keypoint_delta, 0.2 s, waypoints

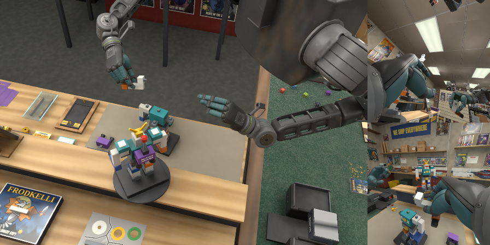R -126 728 802, 55 74 -39, -18 -36 -92, 4, tips 15 34 124, 15 62 125, 7 45 63, -10 43 56. L 95 677 688, -91 0 42, 23 84 50, 26, tips 15 -18 124, 16 -74 125, 6 -43 74, -10 -40 66. Base. Camera 979, 4 75 66, 100 -6 0

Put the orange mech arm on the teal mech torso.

R530468488507482475510481485t502517494i503484495m500499501r500499501 L496499532489487488494485473t500501501i500497501m500500501r500500500
